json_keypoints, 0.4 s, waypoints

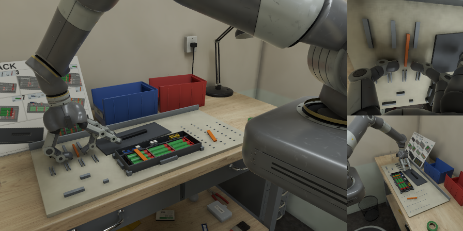R 625 307 19, -2 -13 -99, -13 -98 13, 24, tips 0 -25 158, 30 124 157, 0 23 161, -30 125 157. Base. Camera -79 515 436, 71 -59 -39, -64 -77 1
{"arm": {"points": [627.0, 322.3, 138.5, 628.0, 328.6, 16.6, 622.4, 285.1, 22.3], "thumb": [0.0, -25.0, 157.8], "index": [30.3, 124.1, 157.4], "middle": [0.0, 22.6, 160.6], "ring": [-30.3, 124.6, 157.0]}, "base": [0.0, 0.0, 0.000]}

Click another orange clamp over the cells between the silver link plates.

{"arm": {"points": [648.3, 322.8, 140.5, 649.3, 329.5, 18.6, 643.6, 285.3, 24.4], "thumb": [0.0, -25.8, 157.9], "index": [30.3, 124.1, 157.3], "middle": [0.0, 23.2, 160.5], "ring": [-30.3, 124.6, 157.6]}, "base": [0.2, 0.0, 0.000]}
